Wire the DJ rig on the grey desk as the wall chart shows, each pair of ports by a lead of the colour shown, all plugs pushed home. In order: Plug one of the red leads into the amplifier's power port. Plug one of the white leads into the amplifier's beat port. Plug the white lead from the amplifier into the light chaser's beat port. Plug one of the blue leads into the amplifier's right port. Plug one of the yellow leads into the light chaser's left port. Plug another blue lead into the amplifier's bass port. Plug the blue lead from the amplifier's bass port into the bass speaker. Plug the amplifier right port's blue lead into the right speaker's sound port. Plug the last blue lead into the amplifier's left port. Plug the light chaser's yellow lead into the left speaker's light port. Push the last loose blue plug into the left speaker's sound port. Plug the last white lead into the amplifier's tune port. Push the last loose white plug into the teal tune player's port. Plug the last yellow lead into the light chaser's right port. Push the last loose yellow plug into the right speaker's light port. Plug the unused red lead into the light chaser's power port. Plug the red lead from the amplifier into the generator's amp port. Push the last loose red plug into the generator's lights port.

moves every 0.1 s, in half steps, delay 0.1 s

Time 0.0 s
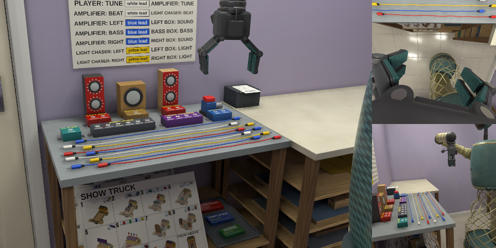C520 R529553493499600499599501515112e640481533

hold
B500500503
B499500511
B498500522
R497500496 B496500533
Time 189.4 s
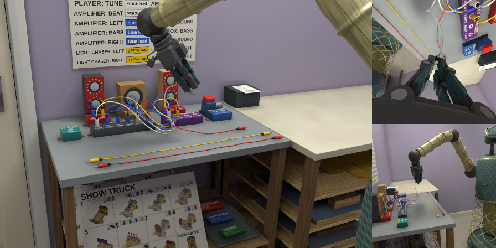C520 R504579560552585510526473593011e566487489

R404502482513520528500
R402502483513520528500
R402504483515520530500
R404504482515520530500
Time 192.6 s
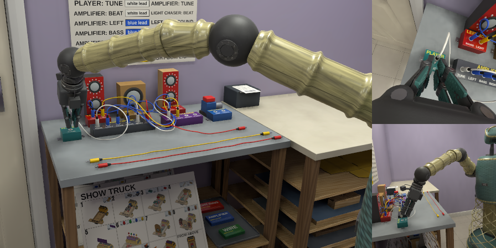C520 R411609550480589541591501542011e529532475

R500508498
R500510500
hold
hold
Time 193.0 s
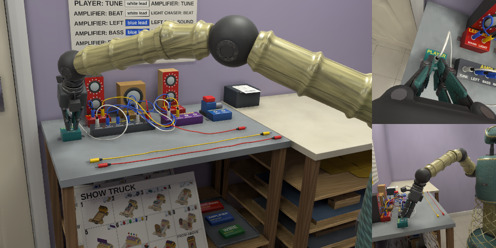C520 R411611550479589542591502542011e528532474

R502504502
hold
R502504502
R502512502
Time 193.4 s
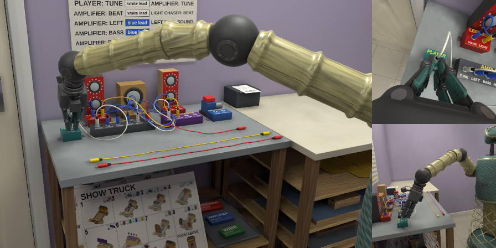C520 R411611550479588542591502542011e528531474

R502520502
R502526502
R502528500
hold
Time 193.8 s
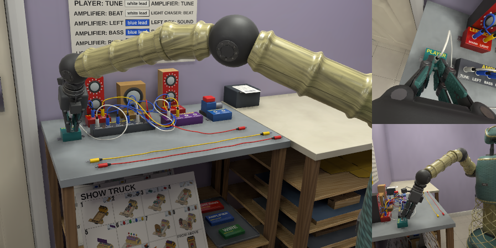C520 R411612550478588543591502542011e528532474

hold
R500516502
R500508502
R500506502
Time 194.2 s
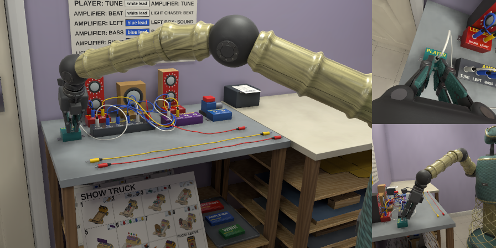C520 R412612550478588543591502542011e528532473

R500506500
hold
hold
R500498498
R500492498
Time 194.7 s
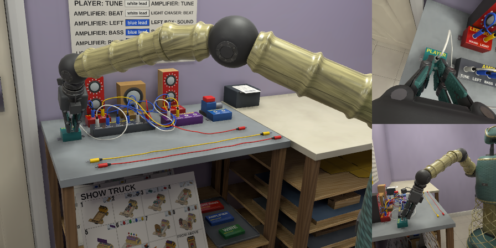C520 R411612550479588542591502542011e528532474

R498488498
R500488498
R500492498
hold
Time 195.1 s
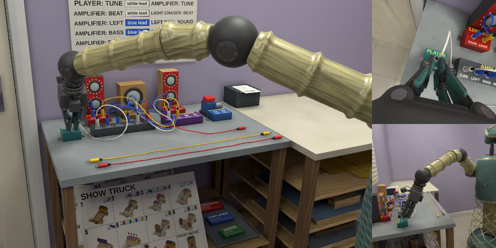C520 R411611550480589541591501542011e528532474

hold
hold
R500512498
R500522498
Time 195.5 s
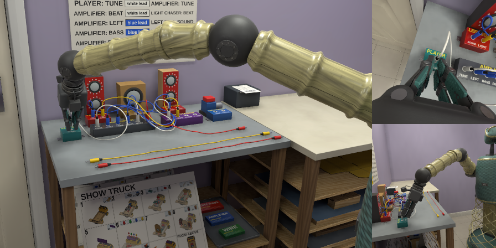C520 R411610550479589542591501542011e528532474

R498530498
R498530500
R500528500
R500524500
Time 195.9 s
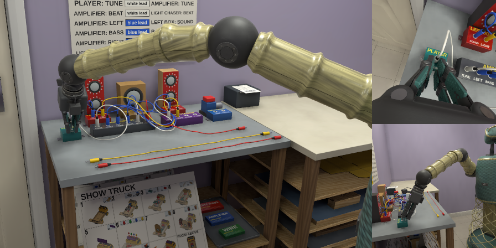C520 R411613550479588543591502542011e528532473

R502508502
R502498502
R502496502
hold
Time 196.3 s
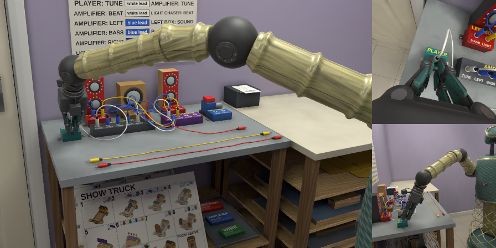C520 R411613550479589541591502542011e528532474

hold
R500496500500502500513
hold
hold
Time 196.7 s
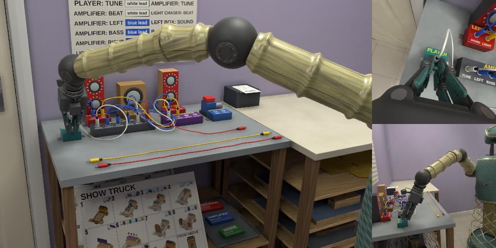C520 R411613550479589541591502541016e528533474

hold
R501492492
R505474485
R512448476500498498500e516456489
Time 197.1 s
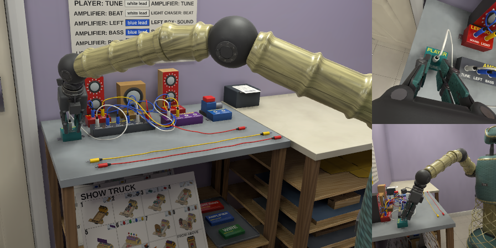C520 R412612549480589541591502541024e528532474

R517428467499496494500e526442498
R522418464496492489500e529442501
R528412463493488481500e527452503
R546420474490482475510e530452507
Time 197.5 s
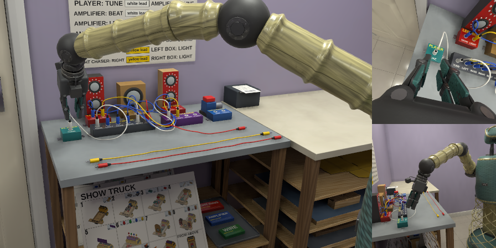C520 R416596542483590539589497546024e533521472

R574438493489480473500e539440514
R595460510489480471500
R607480520487480470500
R607492522487480470500
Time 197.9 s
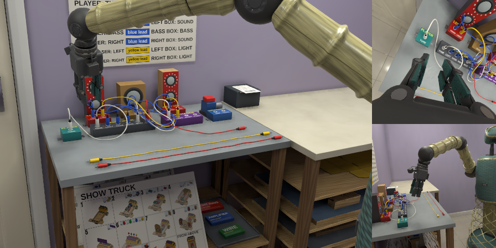C520 R432584541495595531579485559034e541508474

R605498522489480469500
R607498520489478469500
R607498520489478469500
R608496524489480469500
